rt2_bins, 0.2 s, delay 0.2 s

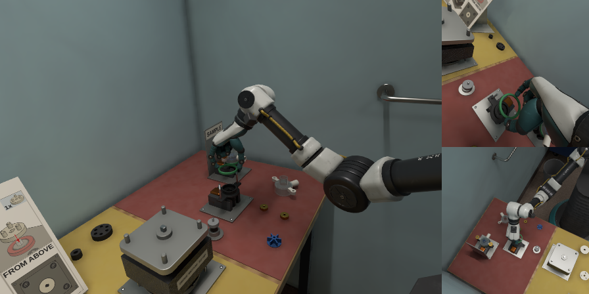R 631 -332 153, -4 1 -100, 92 38 -3, 36, tips 15 12 123, 15 81 122, 6 45 63, -10 43 56, -22 42 51. Base. Camera 232 261 526, 53 -75 -40, -83 -55 -7

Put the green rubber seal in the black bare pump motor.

0 128 128 112 128 128 128 200 128 128 128 128 128 128 128 128 128 128 128 128 128 128 128 128 128 128
